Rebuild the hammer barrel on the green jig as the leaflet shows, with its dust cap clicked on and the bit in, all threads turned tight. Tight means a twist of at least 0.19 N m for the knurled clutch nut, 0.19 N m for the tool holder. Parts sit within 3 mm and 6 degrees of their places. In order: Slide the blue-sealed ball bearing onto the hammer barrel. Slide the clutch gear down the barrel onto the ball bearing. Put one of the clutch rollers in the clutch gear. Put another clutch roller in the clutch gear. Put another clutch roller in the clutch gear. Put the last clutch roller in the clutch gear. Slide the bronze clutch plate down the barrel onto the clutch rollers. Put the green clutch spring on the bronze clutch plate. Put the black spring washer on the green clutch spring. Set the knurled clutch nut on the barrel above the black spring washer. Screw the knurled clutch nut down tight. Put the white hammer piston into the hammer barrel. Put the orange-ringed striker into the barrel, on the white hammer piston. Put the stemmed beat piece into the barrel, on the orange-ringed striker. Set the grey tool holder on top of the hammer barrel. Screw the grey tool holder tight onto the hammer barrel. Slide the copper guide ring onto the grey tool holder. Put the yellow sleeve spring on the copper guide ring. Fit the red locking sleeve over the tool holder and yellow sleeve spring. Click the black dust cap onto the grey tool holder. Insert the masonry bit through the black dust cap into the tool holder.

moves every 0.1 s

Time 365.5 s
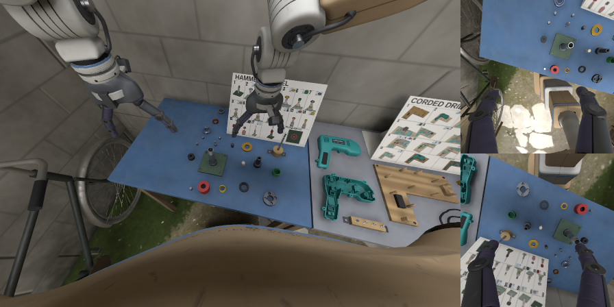C558 R524591330500600500400500490126t500426646i500574647e568496305 L448573316500600500600500510126t500575646i500426647e407491282 E494557

R501499499 L501499498
B502503496
B506512486
R499499499 L499499500 B512523472
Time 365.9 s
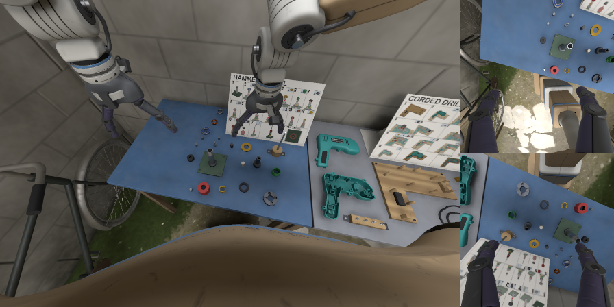C557 R524591331500600500400500490126t500426646i500574647e567496306 L447573317500600500600500510126t500575646i500426647e406491281 E494557

B519534458
B525543447
B529551439
B531554434
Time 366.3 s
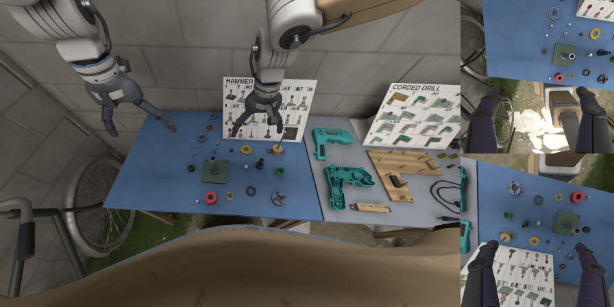C557 R524591331500600500400500490126t500426646i500574647e569497306 L447573317500600499600500510126t500575646i500426647e408492279 E494557

B532555432
B531553435
B529551438
B525544446
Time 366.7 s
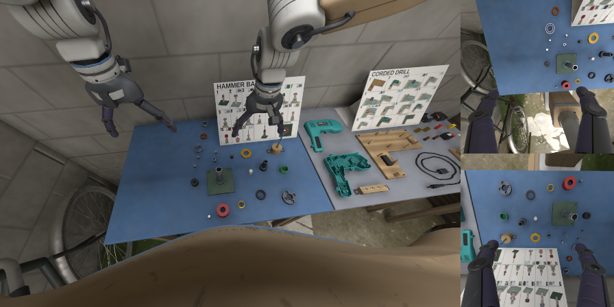C558 R525591330500600500400500490126t500426646i500574647e570496305 L448573317500600499600500510126t500575646i500426647e409491279 E494557

B520535458
B513524472
B507513485
hold
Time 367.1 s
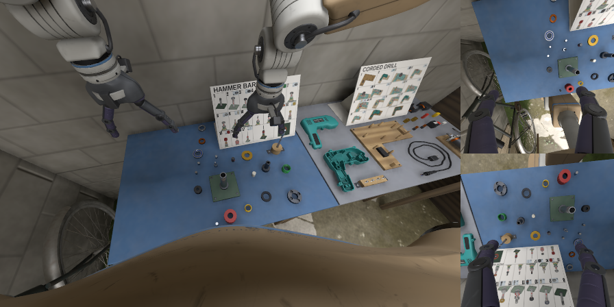C558 R525591330500600500400500490126t500426646i500574647e570496304 L449573316500600499600500510126t500575646i500426647e408491281 E494557

hold
hold
hold
hold
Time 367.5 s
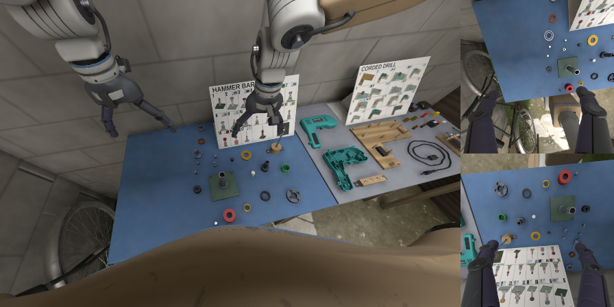C557 R524591330500600500400500490126t500426646i500574647e568496305 L447573317500600500600500510126t500575646i500426647e406491282 E494557

hold
hold
hold
R501501498e500507503 L501501498
